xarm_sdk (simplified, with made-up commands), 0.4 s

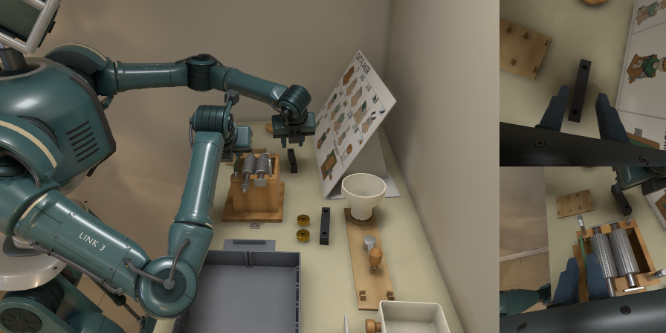R 411 53 171, 14 70 -70, 98 -19 0, 12. L 581 226 85, 5 56 -83, 100 -7 1, 36. Base. Camera 420 -754 618, 3 85 -52, 99 -8 -8
right.set_servo_cartesian([411.5, 52.7, 171.0, 179.8, -45.3, 79.0])
right.set_gripper_position(92)
left.set_servo_cartesian([580.6, 226.2, 84.6, 179.3, -34.1, 86.1])
left.set_gripper_position(278)
base.move(0.0, 0.0, 0.0)

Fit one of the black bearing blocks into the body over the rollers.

right.set_servo_cartesian([411.5, 52.6, 171.1, 179.8, -45.3, 79.0])
left.set_servo_cartesian([580.2, 229.0, 75.0, 179.3, -34.0, 85.7])
base.move(-0.1, -0.2, 0.0)
